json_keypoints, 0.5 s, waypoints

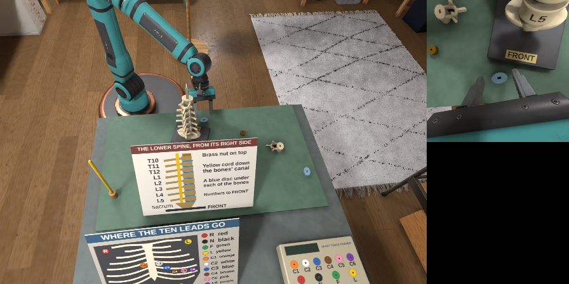R 85 578 65, 28 33 -90, 76 -65 0, 55. Base. Camera 672 1024 989, -45 -29 -84, -60 80 4
{"arm": {"points": [51.6, 538.4, 173.3, 56.9, 602.5, 65.2, 114.0, 553.2, 65.1]}, "base": [0.0, 0.0, 0.000]}

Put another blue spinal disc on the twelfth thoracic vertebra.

{"arm": {"points": [52.3, 540.3, 133.9, 57.5, 604.3, 25.7, 114.6, 555.0, 25.6]}, "base": [0.1, 0.1, 0.000]}
